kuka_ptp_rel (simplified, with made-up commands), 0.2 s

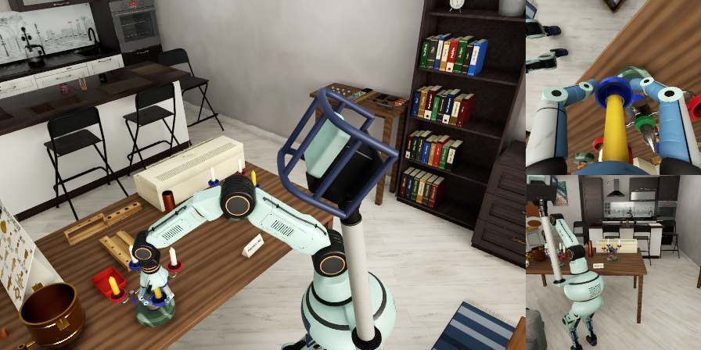R joints 1 33 82 -2 55 34, 557 -16 178, 2 -4 -100, 84 -55 4, 50, tips 0 -32 146, 29 18 146, -28 17 146. Torso joints 236. Base. Camera 192 941 1230, -2 -85 -52, -100 6 -6

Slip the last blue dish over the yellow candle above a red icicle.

GRIP(51.5)
SET_thumb({thumb_x 0.0, thumb_y -8.2, thumb_z 2.0})
SET_index({index_x 11.1, index_y 6.0, index_z 3.0})
SET_middle({middle_x -11.2, middle_y 6.0, middle_z 3.0})
